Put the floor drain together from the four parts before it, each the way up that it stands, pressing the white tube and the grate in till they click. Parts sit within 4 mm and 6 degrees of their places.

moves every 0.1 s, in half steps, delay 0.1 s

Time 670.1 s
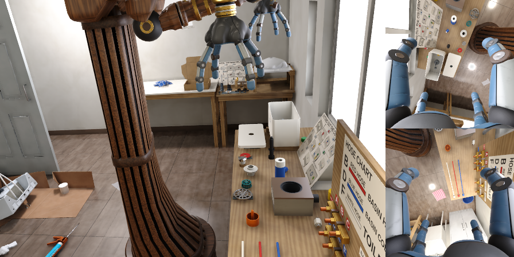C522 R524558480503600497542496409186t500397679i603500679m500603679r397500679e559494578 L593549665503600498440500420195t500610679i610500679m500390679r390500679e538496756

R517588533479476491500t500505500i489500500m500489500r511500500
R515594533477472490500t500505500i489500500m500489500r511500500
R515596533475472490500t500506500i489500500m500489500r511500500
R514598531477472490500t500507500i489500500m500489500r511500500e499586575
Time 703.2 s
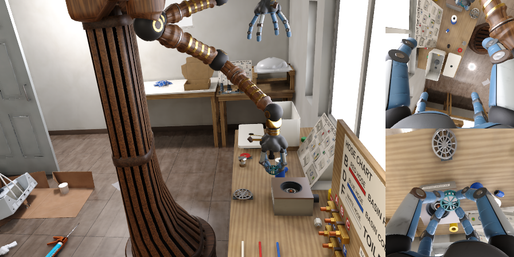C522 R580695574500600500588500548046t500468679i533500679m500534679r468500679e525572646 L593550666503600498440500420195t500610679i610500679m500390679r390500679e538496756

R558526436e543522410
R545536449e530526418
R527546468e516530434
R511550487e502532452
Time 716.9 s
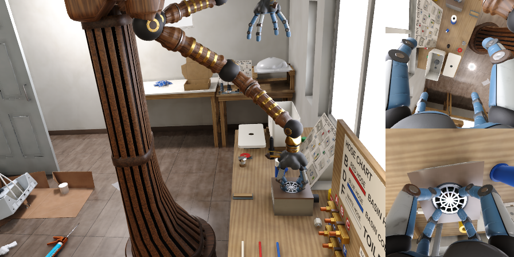C522 R596709558500600500588500548067t500456679i544500678m500543678r456499678e534581619 L593550666503600498440500420195t500610679i610500679m500390679r390500679e538496756

R496524499t500503499i496500499m500496499r505501499
R496516499t500502500i498500500m500498500r503501500
R494500500t500498500i501500500m500502500r499501500
R494468500t500496501i504500501m500505501r496500501
R489434499499498496500r495500501e498476542
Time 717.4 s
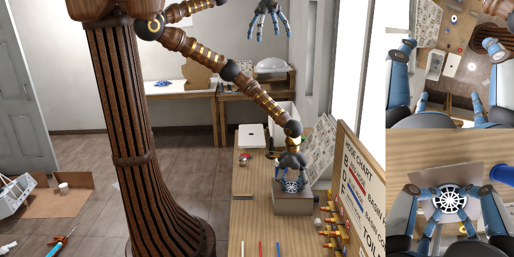C522 R595709558500600500588500548068t500456678i544500678m500543678r456500678e534581620 L594550666502600498440500420195t500610679i610500679m500390679r390500679e538496756

R476412496491500490500t500492501i509500501m500509501r491500501e483472570
R459410494486500485500t500488500i513500500m500513500r487500500e468474585
R449426493482500478500t500485500i516500500m500516500r484500500e450486587
R441448488479500474500t500484500i517500500m500517500r483500500e431506584
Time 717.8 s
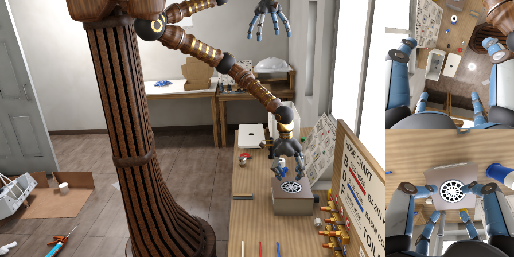C522 R590691557510599493587495548092t500444679i555500679m500555679r445500679e530575636 L593549666503600498440500420195t500610679i610500679m500390679r390500679e538495756

R439466487477500475500t500484500i517500500m500517500r483500500e418522573
R441478486477500475500e409532563
R440484484475500474500e399540555
R438484485475500474500e390544547
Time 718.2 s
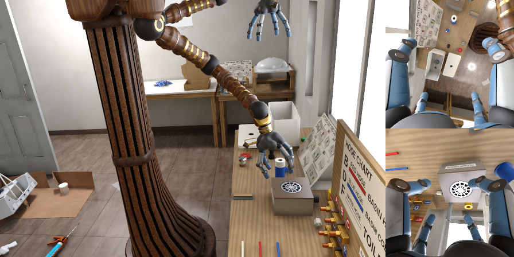C522 R578683554529593477586486550127t500426679i573500679m500573679r426500679e512578653 L593550666502600498440500420195t500610679i610500679m500390679r390500679e538495756

R438484485477502473500e381546537
R441486486479502474500e378546525
R451490488482500480500e385548509
R466494490486500485500e393552493
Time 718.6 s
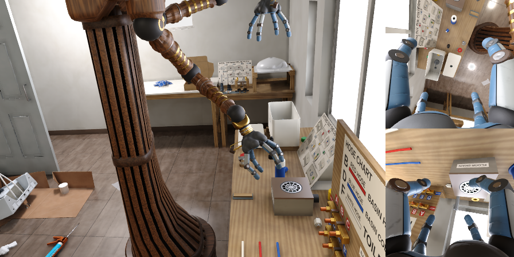C522 R566680551545581462583478552129t500426679i574500679m500574679r425500679e486588662 L593550666502600498440500420195t500610679i610500679m500390679r390500679e538496756

R473496492489500488500e391554479
R478494493491500490500e395552469
R482494492494500491500e416538470
R484496494494500493500e447524479
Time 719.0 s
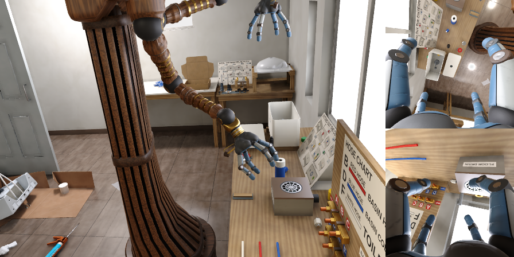C522 R561678550552573455581475554129t500426679i574500679m500574679r425500679e460600658 L593550666502600498440500420195t500610679i610500679m500390679r390500679e538496756

hold
hold
hold
hold
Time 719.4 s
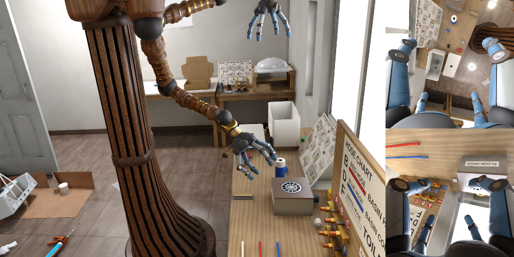C522 R560677549554571454580475554129t500426679i574500679m500574679r425500679e453603656 L593550666503600498440500420195t500610679i610500679m500390679r390500679e538496756

hold
hold
hold
hold
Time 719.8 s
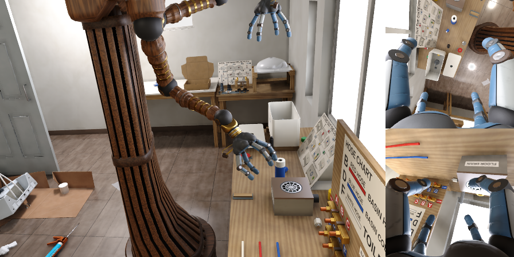C522 R560678549554571454580475554129t500426679i574500679m500574679r425500679e453603656 L593550666503600498440500420195t500610679i610500679m500390679r390500679e538496756

R498500499
hold
hold
hold
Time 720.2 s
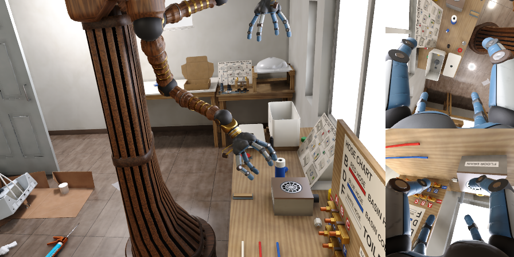C522 R560678549554571454580475554129t500426679i574500679m500574679r425500679e453603656 L593550666503600498440500420195t500610679i610500679m500390679r390500679e538496756

hold
hold
hold
hold
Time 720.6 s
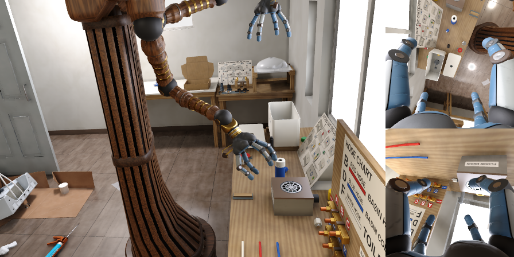C522 R560678549554571454580475554129t500426679i574500679m500574679r425500679e453603656 L593550666503600498440500420195t500610679i610500679m500390679r390500679e538496756

done
